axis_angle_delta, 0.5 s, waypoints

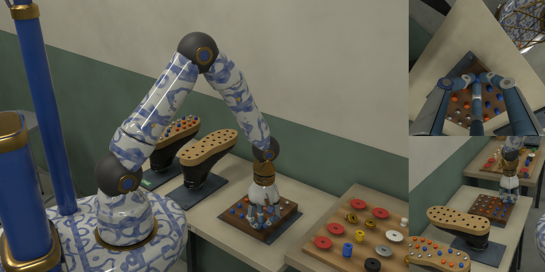R 448 -33 45, -1 0 -100, -61 79 0, 9, tips 0 -12 147, 12 7 147, -10 6 146. Base. Camera -112 -859 862, 37 80 -47, 90 -43 -2

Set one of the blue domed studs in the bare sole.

position: 0.0 0.0 1.3; rotation: 0.37 0.93 0.05 0.2; gripper: 0.0; thumb: 0.0 0.9 -0.4; index: -1.1 -0.6 -0.6; middle: 1.0 -0.5 -0.6
base: 0.0 0.0 0.0
